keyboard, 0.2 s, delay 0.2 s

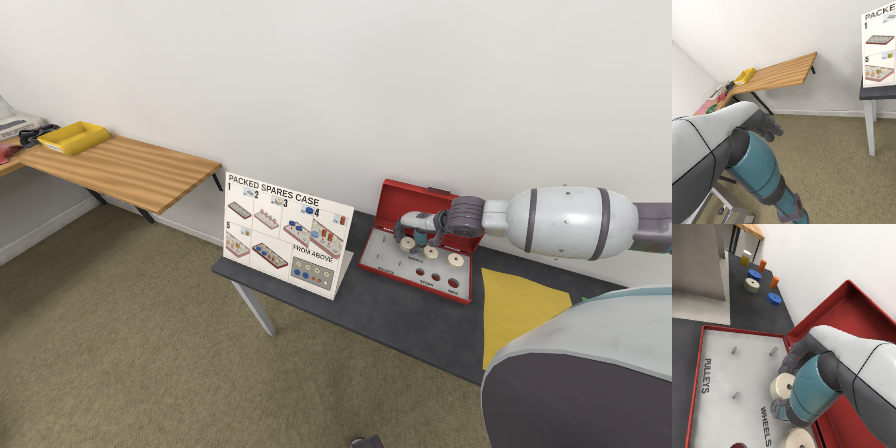R 244 633 479, 0 100 0, -53 0 85, 41, tips 22 28 153, 30 88 154, 6 91 154. L -634 371 21, 0 100 0, 38 0 -93, 119, tips 21 13 152, 30 -130 154, 6 -130 154. Base. Head -22 48. Camera 1485, 0 74 67, 100 0 0

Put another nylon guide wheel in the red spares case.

R> f5 x15
